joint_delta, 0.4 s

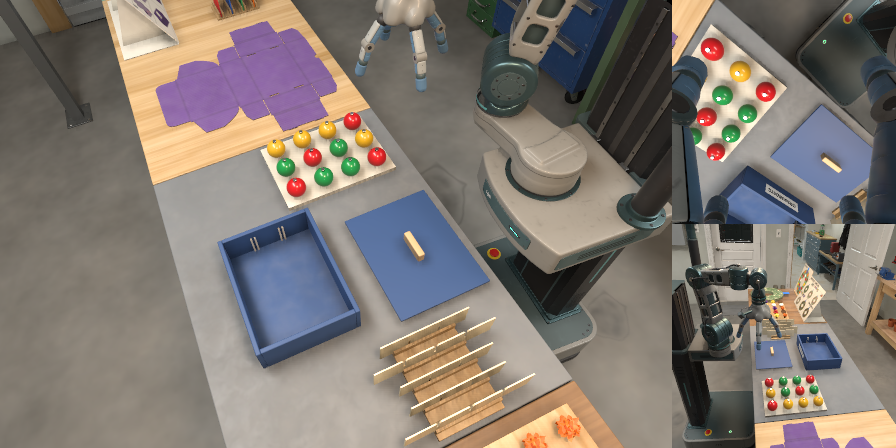R joints 81 -47 -20 110 -32 90 -92, 292 -253 326, 0 0 -100, 0 100 0, 160, tips 0 -93 158, 93 0 158, 0 93 158, -93 0 158. Torso joints 581. Base. Camera 662 510 931, -14 -56 -82, -94 33 -7

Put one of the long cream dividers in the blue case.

R180708374646783480276469t500521500i480500500m500481500r520500500 B500500500
